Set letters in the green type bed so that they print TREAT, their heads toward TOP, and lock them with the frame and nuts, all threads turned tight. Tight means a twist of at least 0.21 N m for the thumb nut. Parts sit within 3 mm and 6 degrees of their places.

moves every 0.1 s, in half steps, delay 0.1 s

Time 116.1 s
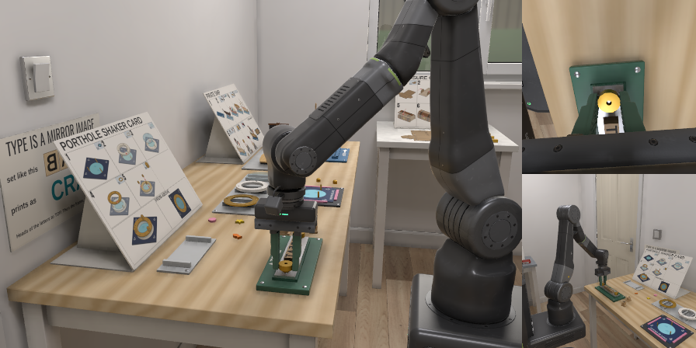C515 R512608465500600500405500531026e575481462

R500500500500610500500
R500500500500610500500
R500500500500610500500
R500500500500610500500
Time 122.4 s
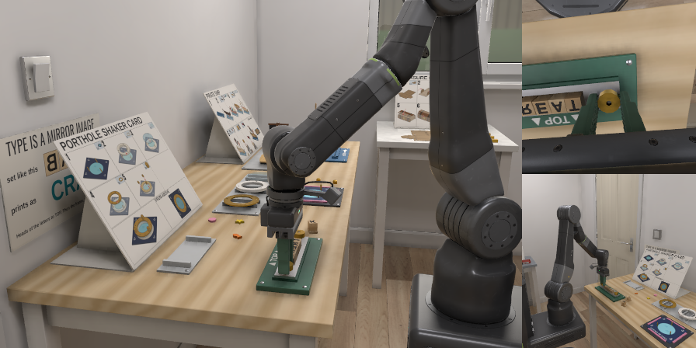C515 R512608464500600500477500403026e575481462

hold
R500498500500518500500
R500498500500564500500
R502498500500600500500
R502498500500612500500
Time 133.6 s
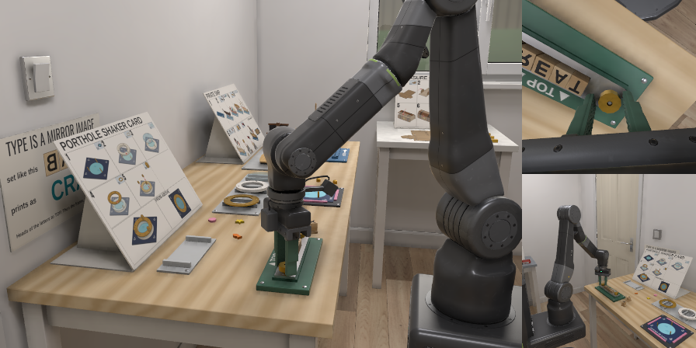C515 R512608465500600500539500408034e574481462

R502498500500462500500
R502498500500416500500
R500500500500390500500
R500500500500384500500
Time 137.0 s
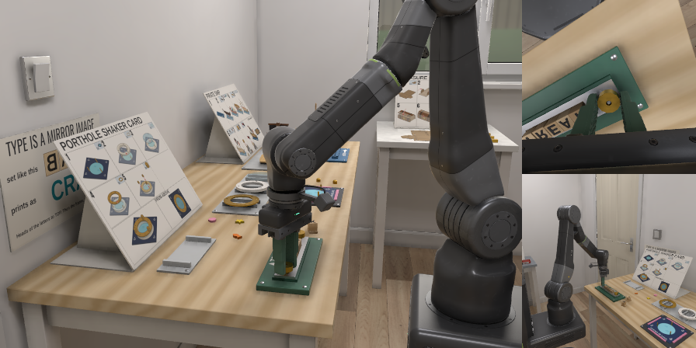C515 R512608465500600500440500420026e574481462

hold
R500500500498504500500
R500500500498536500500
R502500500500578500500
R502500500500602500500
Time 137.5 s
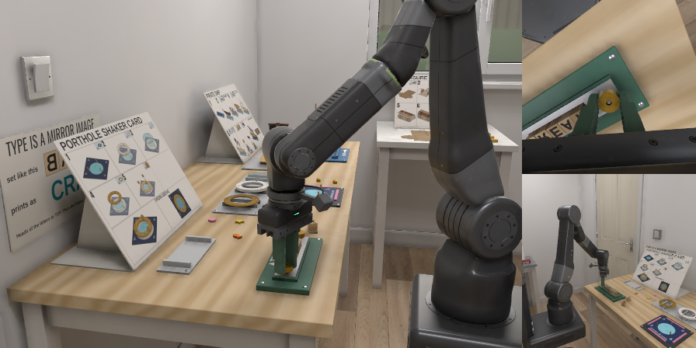C515 R512608465500600500431500427025e574481462

R502500500500606500500
R500500500500606500500
R500500500500608500500
R500500500500608500500
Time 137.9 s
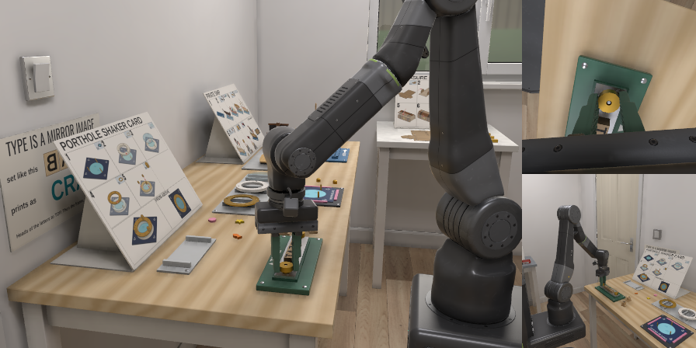C515 R512608465500600500400500497025e574481462

R500500500500606500500
R500500500500606500500
R500500500500606500500
R500500500500608500500
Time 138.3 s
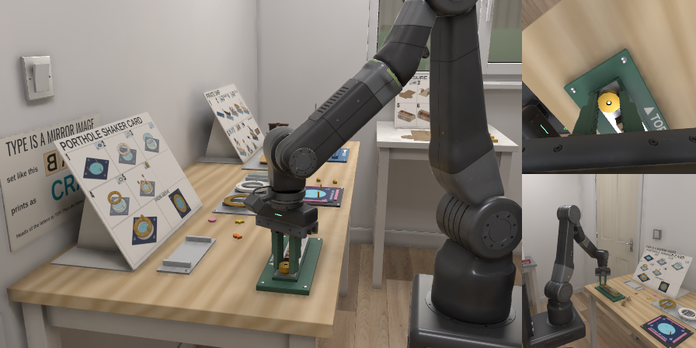C515 R512608465500600500429500570025e574481462

R500500500500608500500
R500500500500606500500
R500500500500606500500
R500500500500608500500
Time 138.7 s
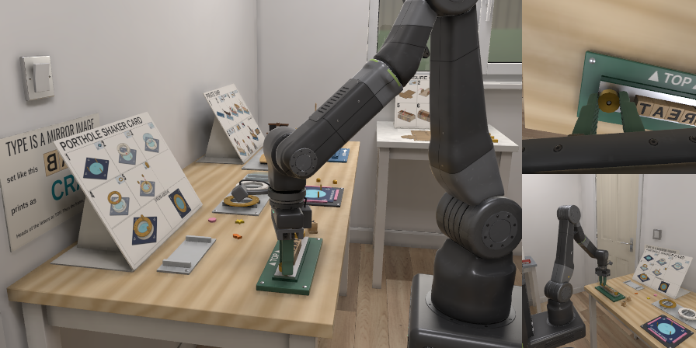C515 R512608464500600500502500600025e574481462

R500500502500608500500
R500500502500606500500
R500500502500608500500
R500500502500610500500
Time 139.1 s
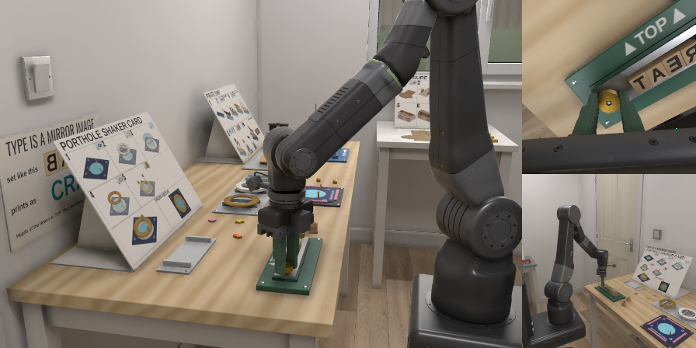C515 R512608464500600500573500568025e574481462

R500500500498608500500
R500500500498574500500
R500500500500532500500
hold
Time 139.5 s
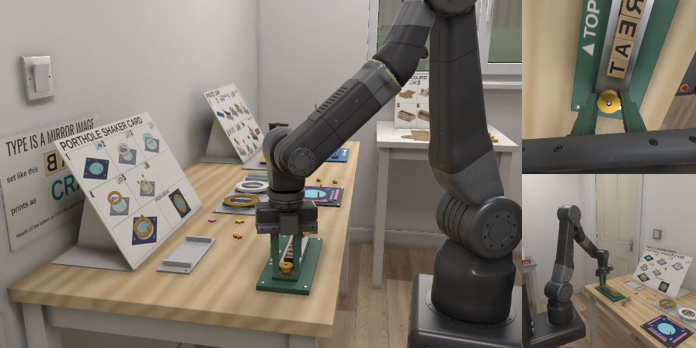C515 R512608465500600499600500505027e574481462

hold
R500500500500544502500
R500500500500588500500
R500500500500602500500
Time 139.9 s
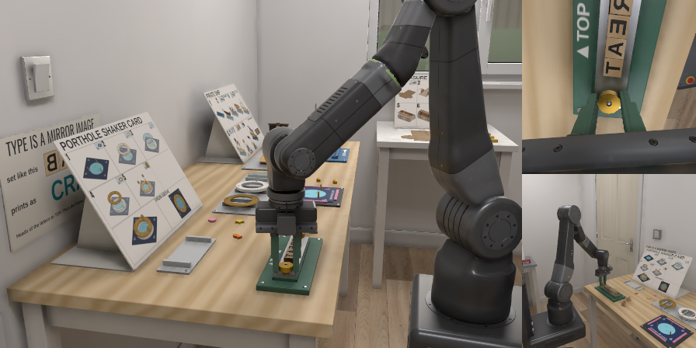C515 R512608465500600500599500488027e574481462

R500500500500596500500
R500500500500564500500
hold
hold
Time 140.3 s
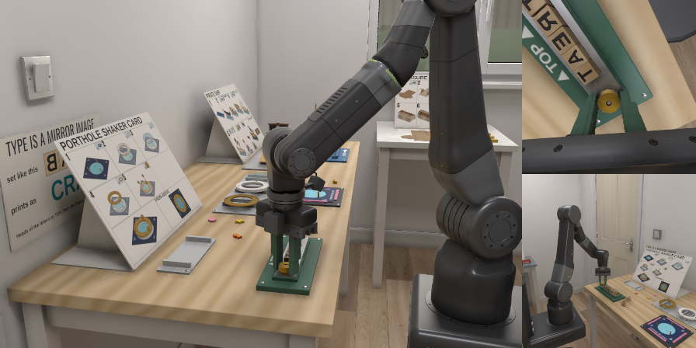C515 R512609464500600500573499432027e574481462

hold
hold
R502500500500500500513
hold
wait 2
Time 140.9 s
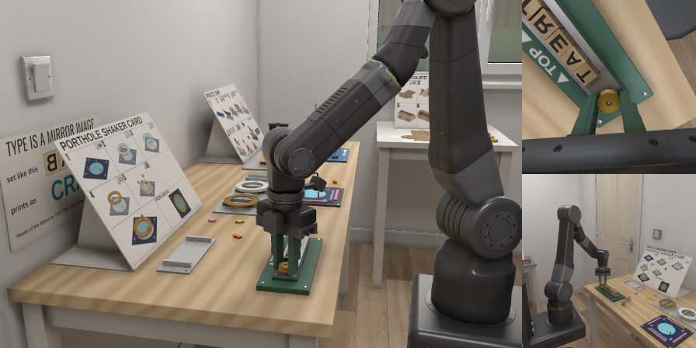C515 R512609464500600500572500431027e574481462

hold
hold
R500494502
R502476502502496500500
R502458502504488498500
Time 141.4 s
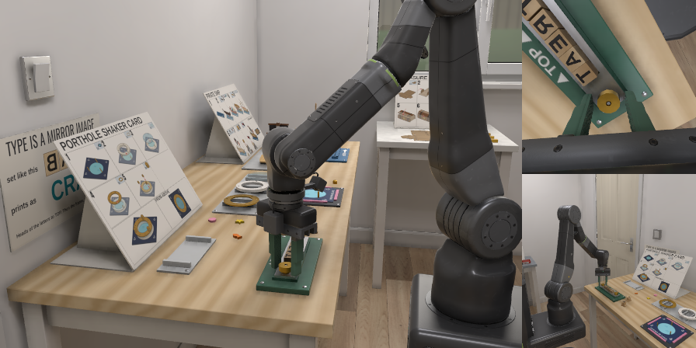C515 R512608464500600500572499431040e574481462

R504456504512466491500
R504460506523442485500
R502464508529430485500
R499464510533428488500
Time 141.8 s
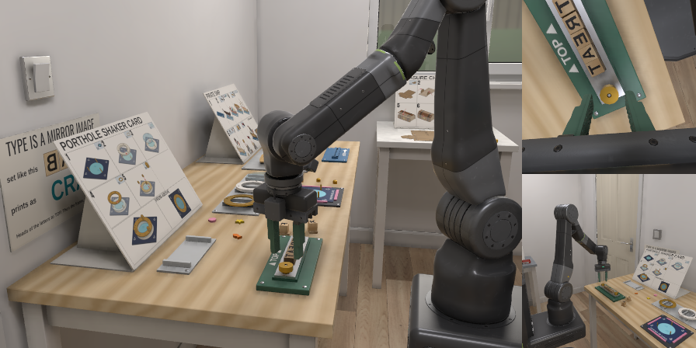C515 R513600465505599510587500451040e579480462

R499466510534428492500
R496466510534428498500
R494464508532432502500
R494466506528438505500
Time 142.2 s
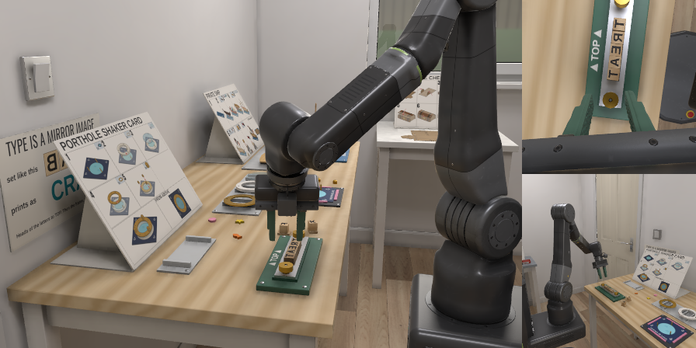C515 R512592467498593536600500504040e583479460

R494470506524448507500
R496476504518460507500
R498488502510478504500
hold
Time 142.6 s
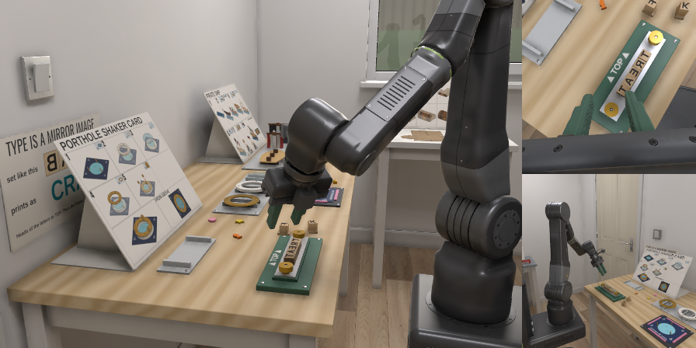C515 R511585468477585548590500543040e591478462

hold
R500500500
hold
hold
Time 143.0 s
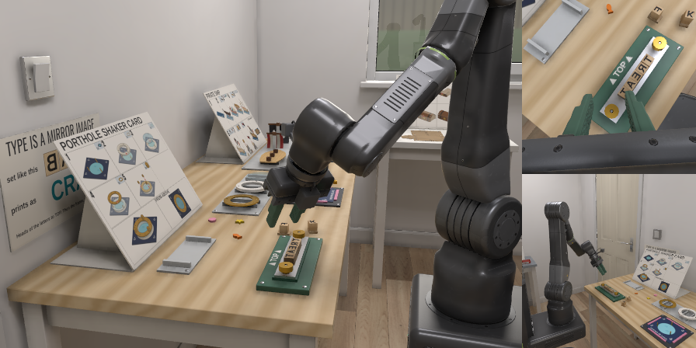C515 R510585468475584548589500546040e592478462

R500500502
hold
hold
hold
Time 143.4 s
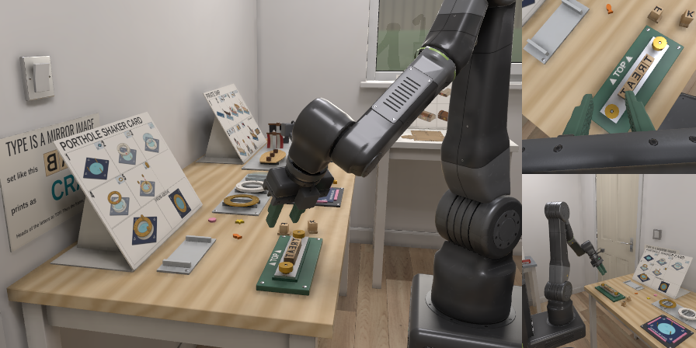C515 R510585468475584548589500546040e592478462

hold
hold
hold
hold
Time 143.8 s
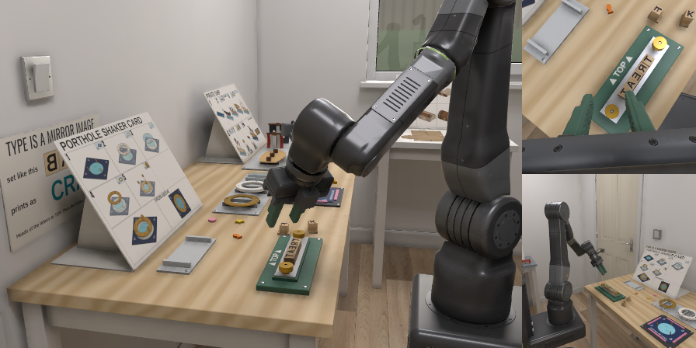C515 R510585468475584548589500546040e592478462

done
